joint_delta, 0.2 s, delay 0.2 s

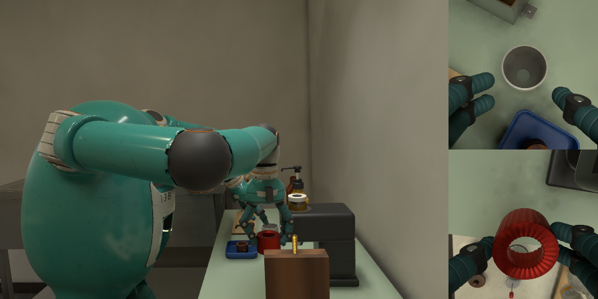R joints 81 50 -68 111 -95 89 -115, 404 -110 152, 1 1 -100, 98 21 1, 46, tips 0 -32 145, 12 32 147, -12 32 146. L joints 64 57 -73 136 -140 101 27, 384 205 98, 47 23 -85, 45 -89 0, 53, tips 0 36 145, 12 -34 146, -12 -35 147. Torso joints 485. Base. Camera 394 -868 460, -10 99 -12, 99 10 -6

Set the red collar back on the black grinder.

R599470550428596578405485t500535486i500471491m500471491 L500500500500500500500501t500500500i500500500m500499500 B500500500
